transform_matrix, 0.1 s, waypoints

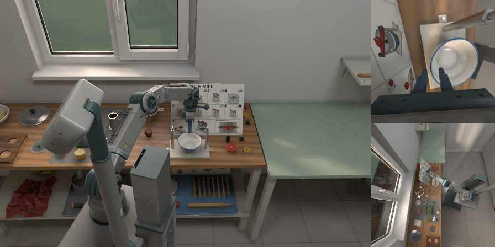R -108 -614 96, -5 21 -98, -27 94 21, 24. Base. Camera -438 613 1272, 21 -72 -67, -96 -29 1
matrix: -0.961 -0.271 -0.049 -0.108 -0.275 0.939 0.208 -0.614 -0.011 0.213 -0.977 0.096; gripper: 0.024
base: 0.000 0.000 0.000

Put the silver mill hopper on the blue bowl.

matrix: -0.930 -0.367 -0.009 -0.026 -0.367 0.928 0.062 -0.634 -0.014 0.061 -0.998 0.129; gripper: 0.027
base: 0.000 0.000 0.001
